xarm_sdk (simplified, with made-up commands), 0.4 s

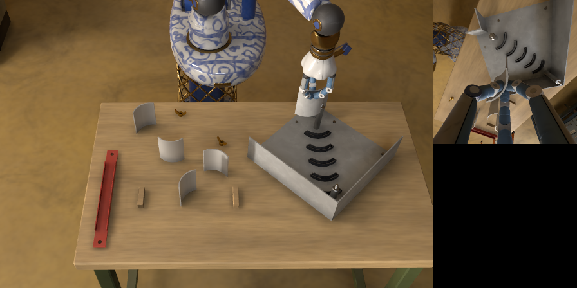R 522 262 1105, 0 1 -100, 100 -1 0, 0, tips 0 -9 146, 6 4 146, -7 4 145. Base. Camera 1492 -68 2141, -62 4 -79, 6 100 1
arm.set_servo_cartesian([521.7, 262.0, 1104.8, -179.9, -0.7, 89.7])
arm.set_gripper_position(1)
arm.move_thumb(0.0, -9.2, 146.2)
arm.move_index(6.3, 3.6, 145.5)
arm.move_middle(-6.9, 3.7, 145.4)
base.move(0.0, 0.0, 0.0)

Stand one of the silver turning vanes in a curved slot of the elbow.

arm.set_servo_cartesian([521.8, 261.7, 1105.0, -179.9, -0.7, 89.7])
arm.set_gripper_position(0)
arm.move_thumb(0.0, 5.7, 137.4)
arm.move_index(0.2, -6.4, 140.2)
arm.move_middle(-2.8, -5.4, 141.2)
base.move(8.9, 49.8, -1.9)
